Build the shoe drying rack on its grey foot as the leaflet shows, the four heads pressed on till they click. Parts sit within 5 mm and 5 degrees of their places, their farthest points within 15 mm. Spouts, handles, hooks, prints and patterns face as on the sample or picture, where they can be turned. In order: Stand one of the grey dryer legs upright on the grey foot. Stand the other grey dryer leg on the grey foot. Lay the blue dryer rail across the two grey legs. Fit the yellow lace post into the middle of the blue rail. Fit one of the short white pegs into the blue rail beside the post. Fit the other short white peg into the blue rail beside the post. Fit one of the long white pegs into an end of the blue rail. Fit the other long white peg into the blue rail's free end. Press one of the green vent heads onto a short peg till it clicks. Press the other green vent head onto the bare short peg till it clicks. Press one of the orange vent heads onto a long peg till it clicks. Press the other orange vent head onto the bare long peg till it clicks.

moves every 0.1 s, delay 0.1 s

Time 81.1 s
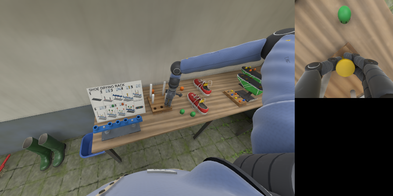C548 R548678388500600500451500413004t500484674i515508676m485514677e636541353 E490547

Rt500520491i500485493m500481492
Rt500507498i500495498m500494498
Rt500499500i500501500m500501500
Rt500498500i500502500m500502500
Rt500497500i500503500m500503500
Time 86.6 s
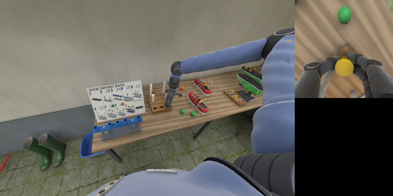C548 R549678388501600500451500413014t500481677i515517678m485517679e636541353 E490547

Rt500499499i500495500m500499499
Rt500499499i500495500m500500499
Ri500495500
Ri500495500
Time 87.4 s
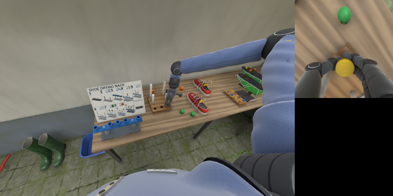C548 R549678388501600500451500413002t500485675i515503675m485515678e636541353 E490547

Rt500526485i500493497
Rt500530483i500493498m500467484
Rt500534479i500490496m500464481
Rt500537475i500487493m500461478
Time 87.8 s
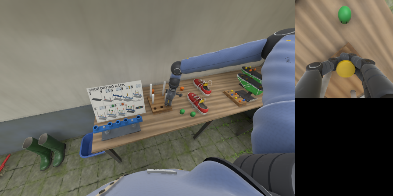C548 R549678388500600500451500413000t500486675i515498673m485515678e637541353 E490547

Ri500487493
hold
Rt500537476i500488494
R500497498
R500488498
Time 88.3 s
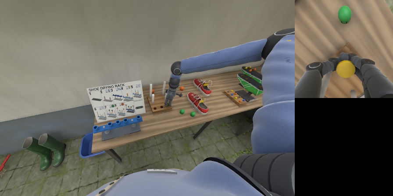C548 R549678388500600500451500413000t500487674i515498672m485516678e637541352 E490547

R499477498i500489495m500460477
R497466496
R493459494e501479496
R480460488499500500500t500533479i500493497m500462479e491478502
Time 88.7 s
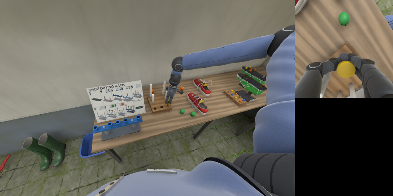C548 R547666387500600500451500413000t500487674i515497673m485516678e638534350 E490547

R467464483t500537476i500491496m500459477e484481508
R459471478m500459476e477485513
R456476476499500500500e473487515
R455479474e470489516
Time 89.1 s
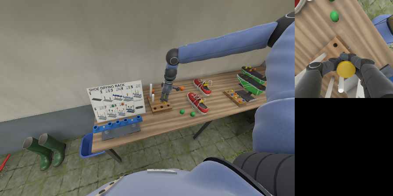C548 R532653378500600500451500413000t500487674i515497673m485516678e629526356 E490547

R455482473e469490516
R454484473499500501500e466492516
R453486473t500533479i500495498m500461478e463492516
R452487474t500530482i500499500m500464480
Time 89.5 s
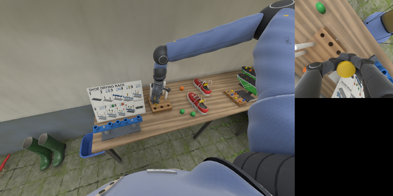C548 R513646367500600499451499413000t500487674i515497673m485516678e612521363 E490547

R452488474499500501500t500528484i500501501m500465481
R453489473t500526485i500502502m500466482
R454490472e456495513
R453491472499500500500e453493512
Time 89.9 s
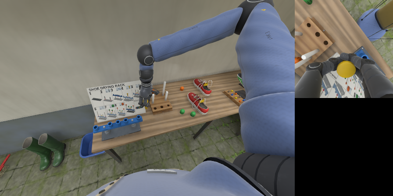C548 R493642356499600499451499413000t500487674i515499673m485516678e593518370 E490547

R452492473e454496511
R452494473499500501500e454499509
R452494472i500502502e453499507
R453495472499499501500e452501505
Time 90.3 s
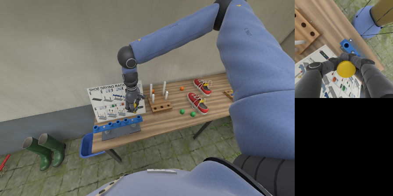C548 R473639345499600498451498413000t500487674i515499674m485516678e570516374 E490547

R453496472e453503504
R456498475499500501500e455504502
R462500478e461505501
R472503483t500528484i500501501m500464480e472507501
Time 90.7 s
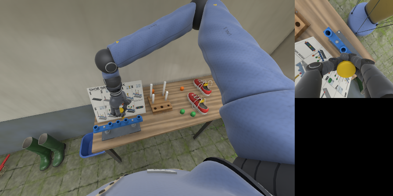C548 R455639335499600497451497413000t500487674i515499674m485516678e550516374 E490547

R481506489t500526485i500503502m500465481e481508501
R491504494
R497501497
hold
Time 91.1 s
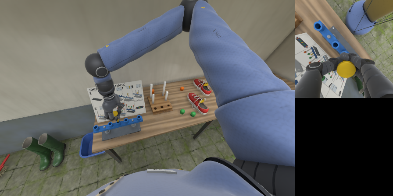C548 R450641332498600497451496413000t500487674i515499674m485516678e544518374 E490547

hold
R500502499501500503500
R500505499503500505500i500504503m500465480
R500507499504500505500
